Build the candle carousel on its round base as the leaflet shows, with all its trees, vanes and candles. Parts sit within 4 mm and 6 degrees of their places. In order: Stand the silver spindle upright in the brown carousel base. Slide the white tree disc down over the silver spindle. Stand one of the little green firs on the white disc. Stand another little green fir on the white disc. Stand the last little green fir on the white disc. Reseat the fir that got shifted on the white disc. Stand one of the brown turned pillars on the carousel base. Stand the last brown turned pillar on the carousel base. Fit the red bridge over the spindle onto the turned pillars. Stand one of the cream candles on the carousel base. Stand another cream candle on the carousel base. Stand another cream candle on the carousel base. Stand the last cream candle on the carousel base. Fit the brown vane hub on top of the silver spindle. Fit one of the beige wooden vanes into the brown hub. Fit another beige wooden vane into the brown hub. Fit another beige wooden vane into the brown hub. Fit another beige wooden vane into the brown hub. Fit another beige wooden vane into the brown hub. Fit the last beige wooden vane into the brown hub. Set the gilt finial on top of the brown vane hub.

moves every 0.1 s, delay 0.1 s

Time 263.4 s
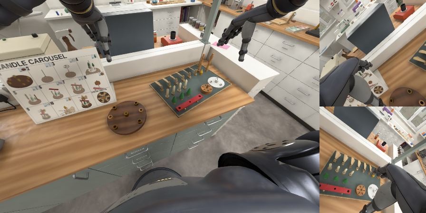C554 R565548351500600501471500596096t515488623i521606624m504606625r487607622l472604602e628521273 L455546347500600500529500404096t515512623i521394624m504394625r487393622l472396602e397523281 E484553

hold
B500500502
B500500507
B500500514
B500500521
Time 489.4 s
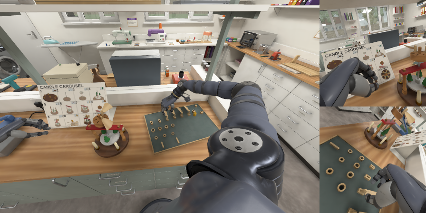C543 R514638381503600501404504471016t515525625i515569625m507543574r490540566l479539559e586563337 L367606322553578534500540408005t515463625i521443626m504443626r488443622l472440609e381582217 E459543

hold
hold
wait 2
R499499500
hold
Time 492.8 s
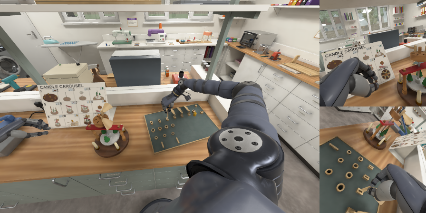C543 R514635382503600501404503471000t515541625i517555626m507544563r490541557l478542551e586563337 L367606322553578534501540408005t515463625i521443626m504443626r488443622l472440609e381582217 E459543

R481483492500497501500m500501500r499502499
R470477488500495501500
R462473484500494501500
R459471483500493501500e484497510
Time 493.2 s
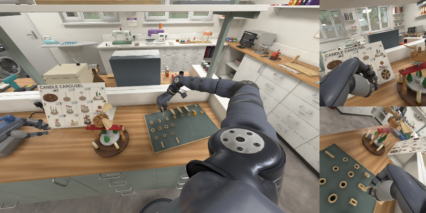C543 R504628378502600501406502466000t515541625i517555626m507545563r490543556l478542551e584563338 L367606322553578534500540408005t515463625i521443626m504443626r488443622l472440609e381582217 E459543

R459471483500493501500
R459472483500493502500
R459472483500493502500
R459471483500494502500
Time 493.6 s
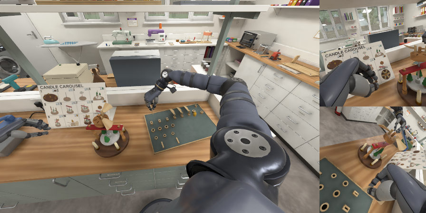C543 R486615370499600502410500457000t515541625i517555626m507545563r490543556l478542551e576563343 L367606322553578534501540408005t515463625i521443626m504443626r488443622l472440609e381582217 E459543

R459472483500494502500
R459472483500493501500e467495512
R459471483500493501500e466491511
R459471483500493502500
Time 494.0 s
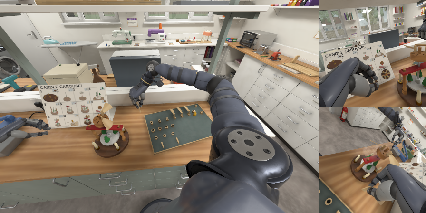C543 R468603363497600502415499448000t515541625i517555626m507545563r490543556l478542551e563562348 L367606322553578534500540408005t515463625i521443626m504443626r488443622l472440609e381582217 E459543

R459472483500494502500
R459472484500494502500
R459471483500493502500
R459471483500493502500
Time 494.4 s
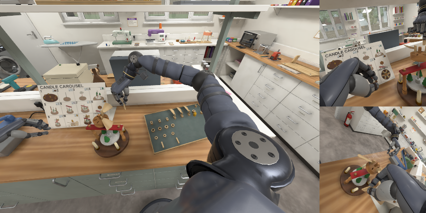C543 R450591356495600501420496440000t515541625i517555626m507545563r490543556l478542551e547559352 L367606322553578534501540408005t515463625i521443626m504443626r488443622l472440609e381582217 E459543

R459472483500493501500e456484500
R458477482500493502500
R457485482501492502500
R463506484500490502500
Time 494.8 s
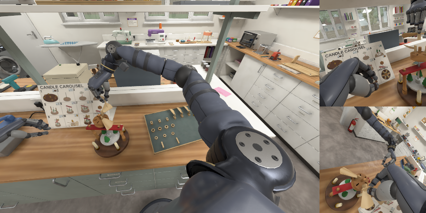C543 R432580348492600500428495431000t515541625i517555626m507545563r490543556l478542551e528553352 L367606322553578534500540408005t515463625i521443626m504443626r488443622l472440609e381582217 E459543

R472525487500490503500
R485531493500494502500
R495523498
R500512500
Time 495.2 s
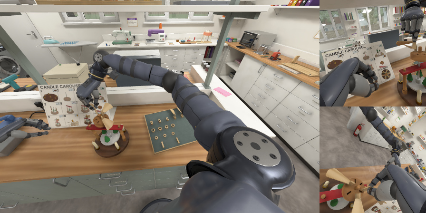C543 R422589343490600499436493424000t515541625i517555626m507545563r490543556l478542551e515557348 L367606322553578534501540408005t515463625i521443626m504443626r488443622l472440609e381582217 E459543

hold
hold
hold
R500501500
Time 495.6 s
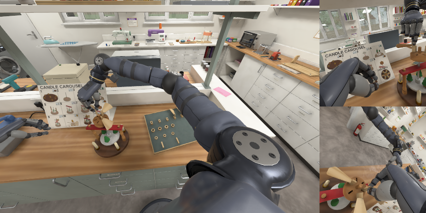C543 R421591343490599500436493424000t515541625i517555626m507545563r490543556l478542551e514559348 L367606322553578534501540409005t515463625i521443626m504443626r488443622l472440609e381582217 E459543

R500502500t502510496e501498500
R499504500501499501500e501499500
R499505500
R499506500
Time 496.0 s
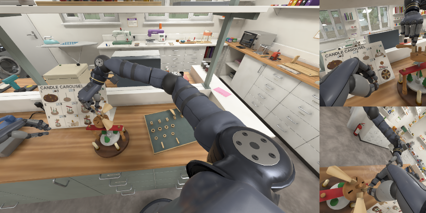C543 R421593343489599500437493423000t515541624i517555626m507545563r490543556l478542551e514559348 L367606322553578534501540408005t515463625i521443626m504443626r488443622l472440609e381582217 E459543

R499504500
hold
hold
hold
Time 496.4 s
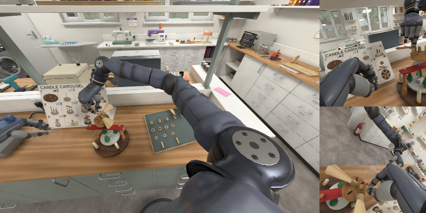C543 R421594343489599500436493423000t515541624i517555626m507545563r490543556l478542551e514559348 L367606322553578534500540409005t515463625i521443626m504443626r488443622l472440609e381582217 E459543

hold
R500499500497501501500
R500497501495502502500
R501495504492502503500
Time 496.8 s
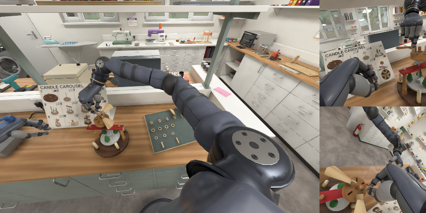C543 R421593343488599498436491424000t515541624i517555626m507545563r490543556l478542551e515560348 L367606322553578534501540409005t515463625i521443626m504443626r488443622l472440609e381582217 E459543

R502495505491502504500
R503497505492502503500
R502499504495502502500
R501500502497501501500
